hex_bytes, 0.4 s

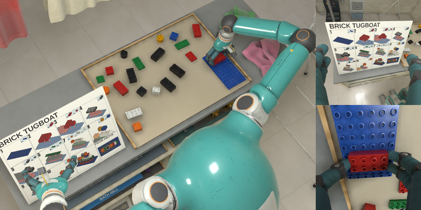R 350 1685 1172, -3 100 0, -83 -3 -55, 57, tips 0 -37 144, 12 37 146, -12 37 146. L -254 1341 515, -22 58 78, 93 -11 35, 126, tips 0 75 145, 12 -74 147, -12 -74 147. Base. Camera 1720, 4 87 48, 100 -5 0

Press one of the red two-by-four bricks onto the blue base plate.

80380A732800800800A7080068B86A80093F84980093F84A800800800800800800000800800800800800800800800800800800800
